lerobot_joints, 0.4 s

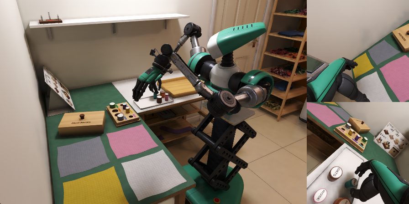R joints 32 142 -92 120 35 24 60, 176 -564 87, 0 1 -100, 100 -7 0, 43, tips 15 18 125, 24 76 126, 6 76 126, -10 41 66, -21 39 59. L joints 98 10 -54 81 48 -107 52, 565 -4 376, 0 0 -100, -100 0 0, 96, tips 15 12 123, 21 -106 124, 4 -106 125, -13 -107 122, -28 -104 102. Torso joints 244. Base. Camera 992 795 815, -45 -76 -47, -86 50 0
{"right_j1.pos": 31.7, "right_j2.pos": 141.6, "right_j3.pos": -91.9, "right_j4.pos": 120.0, "right_j5.pos": 35.2, "right_j6.pos": 24.0, "right_j7.pos": 59.8, "right_grip.pos": 45, "right_thumb_x.pos": 15.3, "right_thumb_y.pos": 18.0, "right_thumb_z.pos": 124.6, "right_index_x.pos": 24.1, "right_index_y.pos": 76.1, "right_index_z.pos": 125.6, "right_middle_x.pos": 6.1, "right_middle_y.pos": 75.6, "right_middle_z.pos": 125.6, "right_ring_x.pos": -10.1, "right_ring_y.pos": 40.5, "right_ring_z.pos": 65.6, "right_little_x.pos": -21.1, "right_little_y.pos": 39.5, "right_little_z.pos": 59.2, "left_j1.pos": 97.5, "left_j2.pos": 10.3, "left_j3.pos": -53.8, "left_j4.pos": 81.1, "left_j5.pos": 47.8, "left_j6.pos": -107.2, "left_j7.pos": 52.1, "left_grip.pos": 100, "left_thumb_x.pos": 15.1, "left_thumb_y.pos": 12.0, "left_thumb_z.pos": 123.1, "left_index_x.pos": 21.1, "left_index_y.pos": -105.7, "left_index_z.pos": 124.2, "left_middle_x.pos": 4.0, "left_middle_y.pos": -106.2, "left_middle_z.pos": 125.3, "left_ring_x.pos": -12.5, "left_ring_y.pos": -106.9, "left_ring_z.pos": 121.6, "left_little_x.pos": -28.1, "left_little_y.pos": -104.4, "left_little_z.pos": 102.2, "t1.pos": 243.9, "forward.pos": 0.0, "left.pos": 0.0, "turn_left.pos": 0.0}

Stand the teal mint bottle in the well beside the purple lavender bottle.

{"right_j1.pos": 35.3, "right_j2.pos": 137.4, "right_j3.pos": -94.7, "right_j4.pos": 118.6, "right_j5.pos": 35.7, "right_j6.pos": 20.7, "right_j7.pos": 56.4, "right_grip.pos": 45, "right_thumb_x.pos": 15.4, "right_thumb_y.pos": 17.8, "right_thumb_z.pos": 124.6, "right_index_x.pos": 24.0, "right_index_y.pos": 76.1, "right_index_z.pos": 125.6, "right_middle_x.pos": 6.1, "right_middle_y.pos": 75.7, "right_middle_z.pos": 125.6, "right_ring_x.pos": -10.1, "right_ring_y.pos": 40.5, "right_ring_z.pos": 65.6, "right_little_x.pos": -20.8, "right_little_y.pos": 39.5, "right_little_z.pos": 59.2, "left_j1.pos": 97.5, "left_j2.pos": 10.3, "left_j3.pos": -53.8, "left_j4.pos": 81.1, "left_j5.pos": 47.8, "left_j6.pos": -107.2, "left_j7.pos": 52.1, "left_grip.pos": 100, "left_thumb_x.pos": 15.1, "left_thumb_y.pos": 12.0, "left_thumb_z.pos": 123.1, "left_index_x.pos": 21.1, "left_index_y.pos": -105.7, "left_index_z.pos": 124.2, "left_middle_x.pos": 4.0, "left_middle_y.pos": -106.2, "left_middle_z.pos": 125.3, "left_ring_x.pos": -12.5, "left_ring_y.pos": -106.9, "left_ring_z.pos": 121.6, "left_little_x.pos": -28.1, "left_little_y.pos": -104.4, "left_little_z.pos": 102.2, "t1.pos": 243.9, "forward.pos": 0.0, "left.pos": -0.1, "turn_left.pos": 0.0}
